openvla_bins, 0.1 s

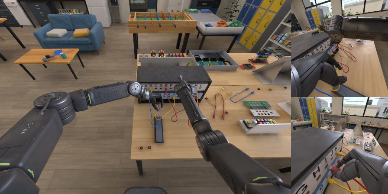R 285 -39 786, -3 12 99, 100 -4 3, 3, tips 14 28 104, 14 49 106, 6 38 52, -9 36 47, -19 35 42. L 79 59 641, 37 85 36, -73 51 -46, 12, tips 13 -22 105, 13 -56 105, 6 -37 62, -8 -34 56, -18 -34 49. Base. Head 0 48. Camera 742, 0 -67 -75

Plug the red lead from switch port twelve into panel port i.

128 128 128 126 129 129 0 128 128 128 128 128 128 128 128 128 128 128 128 128 128 128 128 128 128 128 128 128 37 128 128 128 128 128 128 128 128 128 128 128 128 128 128 128 128 128 128 128 128
